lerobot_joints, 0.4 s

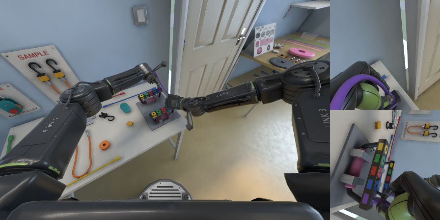R joints 100 28 -130 107 2 -33 43, 558 -47 907, 78 -11 -62, 10 99 -4, 0, tips 19 37 123, 16 60 126, 6 45 62, -10 43 56, -22 42 51. L joints 81 13 -88 53 54 -49 78, 718 47 922, 14 -36 -92, -95 -32 -2, 0, tips 15 -35 125, 16 -58 126, 6 -44 74, -10 -40 65, -21 -39 59. Torso joints 422. Base. Head 0 50. Camera 100 0 1387, 64 0 -77, 0 -100 0
{"right_j1.pos": 100.1, "right_j2.pos": 28.0, "right_j3.pos": -130.0, "right_j4.pos": 106.7, "right_j5.pos": 1.8, "right_j6.pos": -32.6, "right_j7.pos": 42.6, "right_grip.pos": 0, "right_thumb_x.pos": 18.7, "right_thumb_y.pos": 37.0, "right_thumb_z.pos": 123.0, "right_index_x.pos": 15.5, "right_index_y.pos": 59.7, "right_index_z.pos": 125.6, "right_middle_x.pos": 6.5, "right_middle_y.pos": 44.9, "right_middle_z.pos": 62.4, "right_ring_x.pos": -9.7, "right_ring_y.pos": 43.3, "right_ring_z.pos": 55.6, "right_little_x.pos": -22.0, "right_little_y.pos": 41.7, "right_little_z.pos": 51.0, "left_j1.pos": 80.5, "left_j2.pos": 12.7, "left_j3.pos": -88.4, "left_j4.pos": 52.5, "left_j5.pos": 53.8, "left_j6.pos": -48.9, "left_j7.pos": 78.3, "left_grip.pos": 0, "left_thumb_x.pos": 15.1, "left_thumb_y.pos": -35.4, "left_thumb_z.pos": 124.7, "left_index_x.pos": 16.3, "left_index_y.pos": -57.7, "left_index_z.pos": 125.9, "left_middle_x.pos": 6.3, "left_middle_y.pos": -43.6, "left_middle_z.pos": 73.7, "left_ring_x.pos": -10.1, "left_ring_y.pos": -40.1, "left_ring_z.pos": 65.3, "left_little_x.pos": -21.5, "left_little_y.pos": -39.1, "left_little_z.pos": 59.3, "t1.pos": 422.1, "forward.pos": 0.0, "left.pos": 0.0, "turn_left.pos": 0.0, "pan.pos": 0.1, "tilt.pos": 50.0}

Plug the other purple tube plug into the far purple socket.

{"right_j1.pos": 99.9, "right_j2.pos": 27.8, "right_j3.pos": -130.0, "right_j4.pos": 106.4, "right_j5.pos": 1.7, "right_j6.pos": -32.5, "right_j7.pos": 42.6, "right_grip.pos": 0, "right_thumb_x.pos": 22.0, "right_thumb_y.pos": 65.5, "right_thumb_z.pos": 108.6, "right_index_x.pos": 22.0, "right_index_y.pos": 28.5, "right_index_z.pos": 110.1, "right_middle_x.pos": 6.4, "right_middle_y.pos": 45.0, "right_middle_z.pos": 62.8, "right_ring_x.pos": -9.8, "right_ring_y.pos": 42.8, "right_ring_z.pos": 55.6, "right_little_x.pos": -21.3, "right_little_y.pos": 40.9, "right_little_z.pos": 51.7, "left_j1.pos": 80.0, "left_j2.pos": 12.5, "left_j3.pos": -88.4, "left_j4.pos": 51.9, "left_j5.pos": 53.6, "left_j6.pos": -48.3, "left_j7.pos": 78.2, "left_grip.pos": 0, "left_thumb_x.pos": 19.0, "left_thumb_y.pos": -68.7, "left_thumb_z.pos": 108.3, "left_index_x.pos": 22.9, "left_index_y.pos": -23.1, "left_index_z.pos": 107.6, "left_middle_x.pos": 6.3, "left_middle_y.pos": -43.7, "left_middle_z.pos": 68.6, "left_ring_x.pos": -10.1, "left_ring_y.pos": -40.1, "left_ring_z.pos": 61.1, "left_little_x.pos": -20.4, "left_little_y.pos": -40.1, "left_little_z.pos": 54.4, "t1.pos": 422.0, "forward.pos": 0.0, "left.pos": 0.2, "turn_left.pos": 0.0, "pan.pos": 0.1, "tilt.pos": 50.0}
